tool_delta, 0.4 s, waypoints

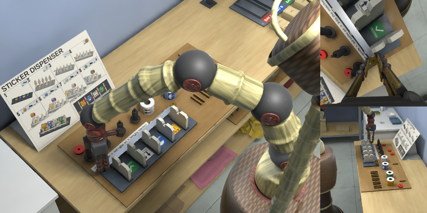R -217 1418 853, 0 100 0, 27 0 -96, 25. Base. Camera 1492, 0 79 62, 100 1 0

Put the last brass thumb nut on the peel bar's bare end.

R500500500500500590495 B500501500
